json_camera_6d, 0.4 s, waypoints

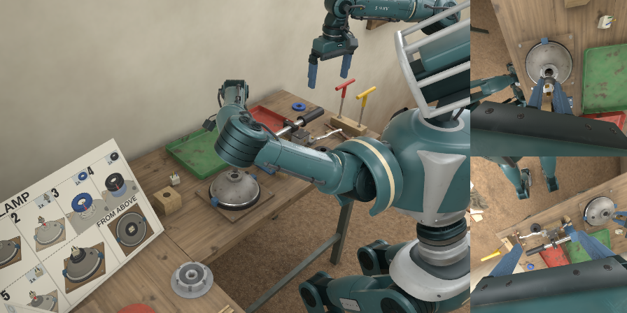R 264 -222 1141, 0 80 61, -85 32 -41, 110. L 0 -5 1180, 0 79 61, -35 -57 75, 20. Base. Camera 874, 0 -80 -61
{"right": {"position": [0.264, -0.222, 1.141], "rotation": [0.522, 0.515, -0.680, -0.853, 0.318, -0.414], "gripper": 0.110}, "left": {"position": [0.000, -0.005, 1.180], "rotation": [-0.938, 0.209, -0.276, -0.346, -0.570, 0.745], "gripper": 0.020}, "base": [0.000, 0.000, 0.000]}

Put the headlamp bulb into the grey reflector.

{"right": {"position": [0.264, -0.222, 1.141], "rotation": [0.522, 0.515, -0.680, -0.853, 0.318, -0.414], "gripper": 0.110}, "left": {"position": [-0.005, 0.023, 1.202], "rotation": [-0.938, 0.210, -0.277, -0.348, -0.570, 0.745], "gripper": 0.000}, "base": [0.000, 0.000, 0.000]}
